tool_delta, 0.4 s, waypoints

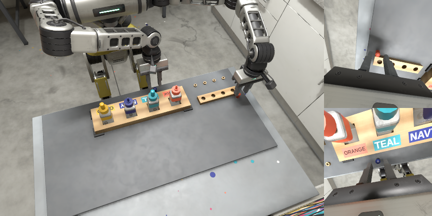R -18 711 555, 7 98 -21, -95 0 -31, 32. L 333 710 522, 0 100 0, -95 0 -32, 32. Base. Camera 763, 2 85 53, 100 -2 0

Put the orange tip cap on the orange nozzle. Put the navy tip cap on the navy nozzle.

R501500524500500499500 L501500524 B500500500
